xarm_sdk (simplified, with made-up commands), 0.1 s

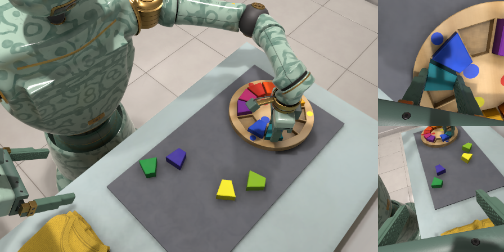R 444 -187 1012, 8 77 -63, 100 -6 5, 110. L 579 342 808, 0 0 -100, -72 69 0, 43. Base. Camera 825 -171 1600, -43 36 -83, 64 77 0
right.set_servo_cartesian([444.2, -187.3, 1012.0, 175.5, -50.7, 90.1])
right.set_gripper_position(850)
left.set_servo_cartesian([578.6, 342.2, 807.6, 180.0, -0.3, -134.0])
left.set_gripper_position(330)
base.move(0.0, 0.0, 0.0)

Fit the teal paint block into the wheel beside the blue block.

right.set_servo_cartesian([444.3, -187.4, 1011.9, 175.4, -50.7, 90.1])
left.set_servo_cartesian([578.4, 342.8, 806.9, 180.0, -0.3, -133.9])
left.set_gripper_position(487)
base.move(0.2, 0.2, 0.0)
